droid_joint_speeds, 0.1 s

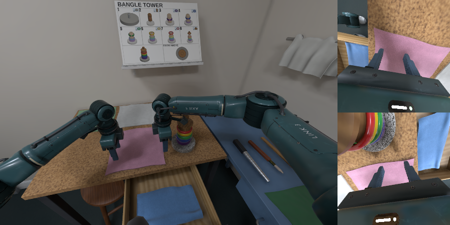R joints 86 22 -96 83 -92 83 -29, 502 -78 860, -1 -1 -100, -100 1 1, 55. L joints 63 26 -62 86 64 -103 141, 504 129 856, -2 1 -100, 100 -1 -2, 55. Torso joints 358. Base. Head -12 35. Camera 116 -18 1304, 80 -17 -57, -21 -98 0

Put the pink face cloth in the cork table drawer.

[-0.08, -0.46, 0.03, -0.93, 0.04, -0.03, -0.46, 0.50, 0.15, -0.21, 0.00, -0.82, -0.09, 0.20, -0.56, 0.50, 0.000, 0.000, 0.000, 0.00, 0.00, 0.00]
